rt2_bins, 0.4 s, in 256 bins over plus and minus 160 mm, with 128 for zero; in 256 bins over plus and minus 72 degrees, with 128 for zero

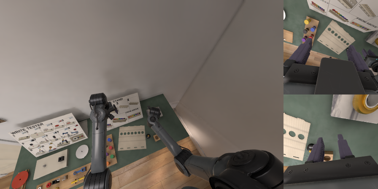R 419 -282 919, 0 -1 -100, 6 -100 1, 36. L 561 14 1158, 0 0 -100, 0 -100 0, 94. Base. Camera 221 -38 1792, 48 -30 -82, -54 -84 0

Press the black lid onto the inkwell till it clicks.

0 86 178 113 128 128 164 156 128 128 128 128 128 128 0 128 128 128
